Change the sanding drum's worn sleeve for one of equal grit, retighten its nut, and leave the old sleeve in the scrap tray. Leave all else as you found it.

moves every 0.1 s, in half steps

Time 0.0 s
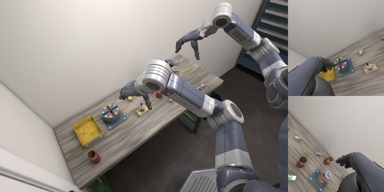C549 R544624421500600500424500565096t515488623i521606624m504606625r487607622l472604602e628619406 L482626353500600500576500435096t515512623i521394624m504394625r487393622l472396602e559623325

R500498497 L500498497
B501497499
L501500496 B505488495
B510477490
B515466485
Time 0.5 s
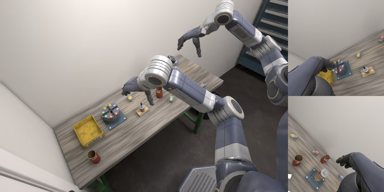C549 R549624428500600500425500566096t515488623i521606624m504606625r487607622l472604602e631619410 L486626361501600500575500434096t515512623i521394624m504394625r487393622l472396602e561623331

B518457482
B521450479
R506500499 B522446477
B523444476
B523445476
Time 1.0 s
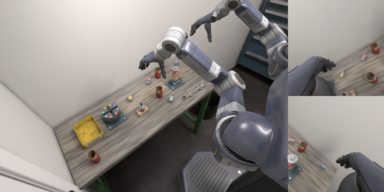C549 R573624462500600500431500572096t515488623i521606624m504606625r487607622l472604602e652619435 L504626400500600500569500428096t515512623i521394624m504394625r487393622l472396602e575623361

B522448478
B519453480
B516461483
B513470487
B508481492
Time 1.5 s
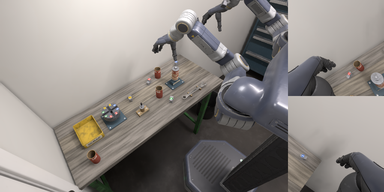C549 R592625486500600499436500577096t515488623i521606624m504606625r487607622l472604602e671619455 L520626429500600499564499423096t515512623i521394624m504394625r487393622l472396602e589623387

B503492496
hold
hold
hold
hold
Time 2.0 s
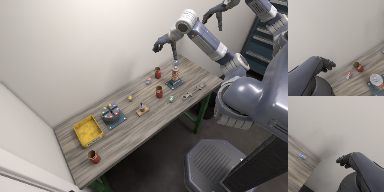C549 R592624485500600500436500577096t515488623i521606624m504606625r487607622l472604602e672619456 L520626429500600500564500423096t515512623i521394624m504394625r487393622l472396602e591623389

hold
hold
hold
hold
R500498497
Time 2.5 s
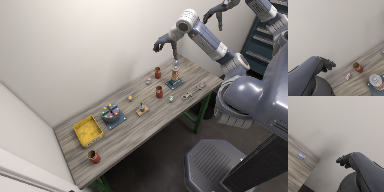C549 R593624486500600500436500577096t515488623i521606624m504606625r487607622l472604602e673619456 L520626429500600500564500423096t515512623i521394624m504394625r487393622l472396602e591623389

Li501500500r500507501l500501501
Li502500500m501500500r500533498l502518507
Lm502500500r501561474l505549500
Li502500500r502554453l507562474
Lr500530451l504543454
